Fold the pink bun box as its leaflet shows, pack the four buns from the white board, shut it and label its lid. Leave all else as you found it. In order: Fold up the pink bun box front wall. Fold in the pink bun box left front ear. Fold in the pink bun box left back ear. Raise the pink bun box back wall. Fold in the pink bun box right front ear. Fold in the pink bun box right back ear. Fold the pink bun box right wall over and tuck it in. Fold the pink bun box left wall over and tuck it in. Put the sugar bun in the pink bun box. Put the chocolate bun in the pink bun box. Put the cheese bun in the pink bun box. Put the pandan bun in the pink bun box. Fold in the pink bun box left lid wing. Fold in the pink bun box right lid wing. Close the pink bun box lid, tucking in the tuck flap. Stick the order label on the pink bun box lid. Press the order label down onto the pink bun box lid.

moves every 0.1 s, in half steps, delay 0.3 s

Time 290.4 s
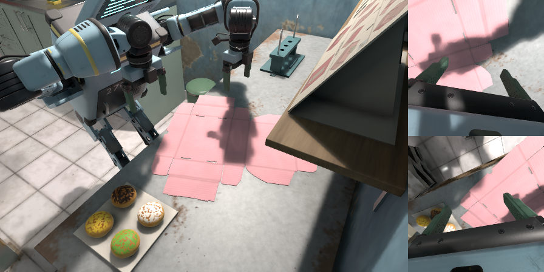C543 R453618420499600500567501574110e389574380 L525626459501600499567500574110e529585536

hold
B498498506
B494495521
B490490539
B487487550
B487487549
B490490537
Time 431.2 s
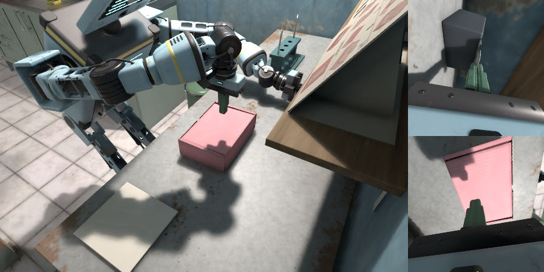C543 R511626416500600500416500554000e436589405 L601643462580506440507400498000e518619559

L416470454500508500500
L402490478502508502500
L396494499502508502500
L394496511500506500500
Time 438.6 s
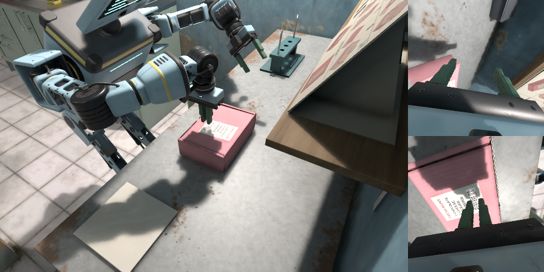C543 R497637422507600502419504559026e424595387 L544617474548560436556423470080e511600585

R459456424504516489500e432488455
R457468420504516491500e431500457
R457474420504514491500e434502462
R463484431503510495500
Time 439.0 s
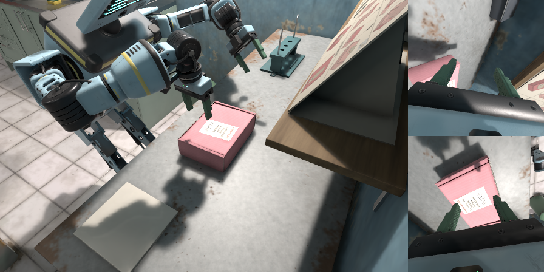C543 R490623409516599505430508571080e411590378 L544617474548560436556423470080e511600585

R473490445503508495500
R486498470
R496500491
hold
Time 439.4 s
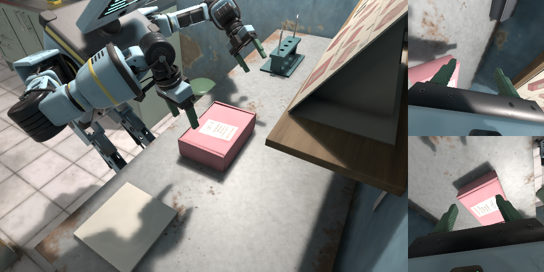C543 R482618393523597506437510577080e398592371 L544617474548560436556423470080e511600585

hold
hold
hold
R524508511499498504460
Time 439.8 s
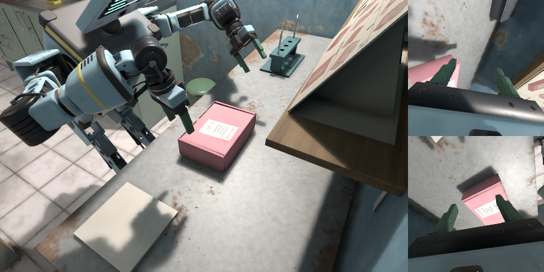C543 R480617391524597506438510578080e397592371 L544617474548560436556423470080e511600585

R548516524496496507460
R568530535496492511460
R576538538495490513460
R578546539495490513460e587502561
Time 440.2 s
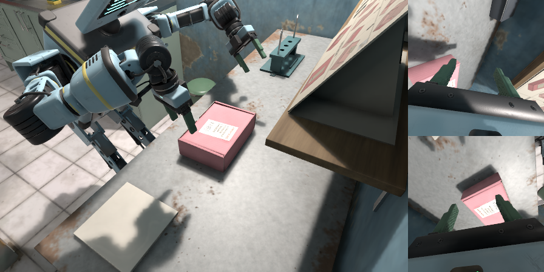C543 R485619393521598505437510577065e403592374 L544617474548560436556423469080e511600585

R574552538495490513464e584506566
R570560537495490513500e583514572
R566564536495490513500
R555568530496490511500
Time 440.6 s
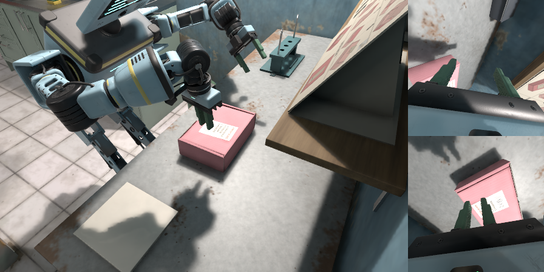C543 R501629401510599503430505571007e422593386 L544617474548560436556423469080e511600585

R542564523496492509500
R522554511497496505500
R507540504
R500522498
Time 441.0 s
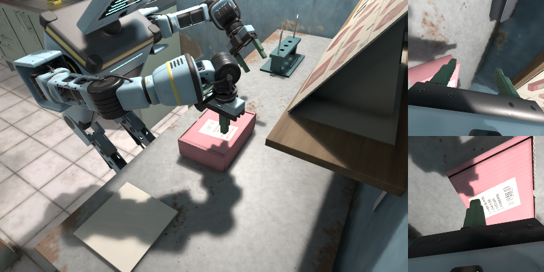C543 R513643408500600501425500566000e437598402 L544617474548560436556423470080e511600585

R500512500
hold
hold
hold
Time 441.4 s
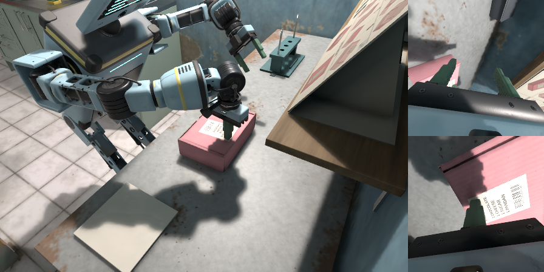C543 R514647408500600500425501566000e438601403 L544616474548560436556423470080e511600585

R498488500500502498500
R495460497503504495540
R483432492504508489540e469466463 L500500500
R470420488505510487540e451462449
R455426479505512485540e442464437
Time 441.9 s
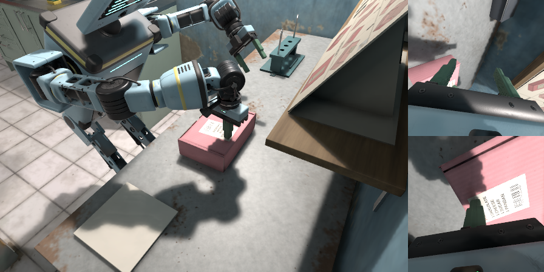C543 R514644408502600500426501567006e437599401 L544617474548560436556423469080e511600585

R444440472505510487540
R436450466504510489531
R430460463504508491500
R424470462504508491500
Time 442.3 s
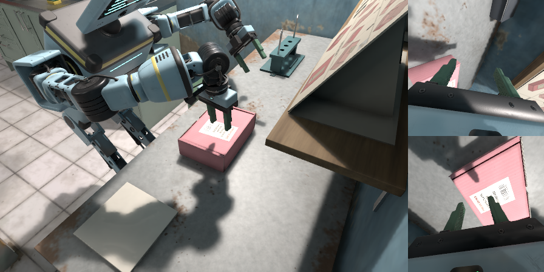C543 R505628404513599503431507572064e424592389 L544617474548560436556423470080e511600585

R424478462504506491500
R436488466504506493500
R450494473503504496500
R474498486502502498500e466500485
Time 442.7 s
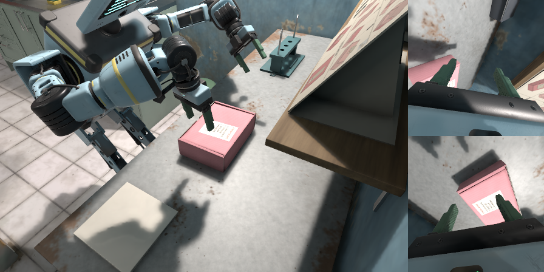C543 R489621396521598505437510577080e407592375 L544617474548560436556423470080e511600585

R493500496
hold
R500502500
hold
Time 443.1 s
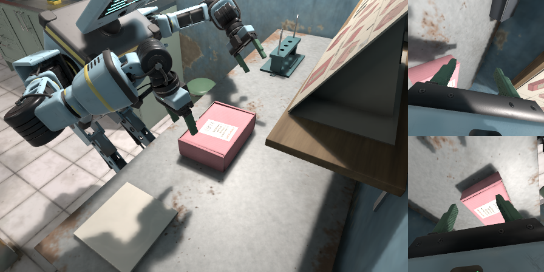C543 R483620392524597506439511578080e399592371 L544617474548560436556423470080e511600585

hold
hold
hold
hold
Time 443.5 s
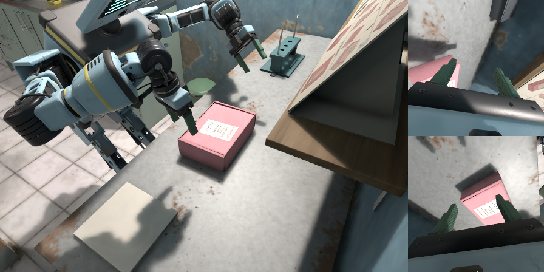C543 R482620392524597506439510578080e399593371 L544617474548560436556423469080e511600585

hold
hold
hold
hold
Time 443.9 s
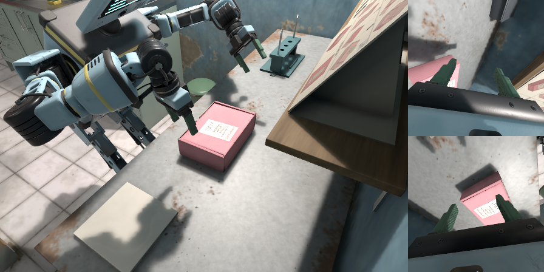C543 R483620392524597506439510578080e399592371 L544617474548560436556423470080e511600585

done
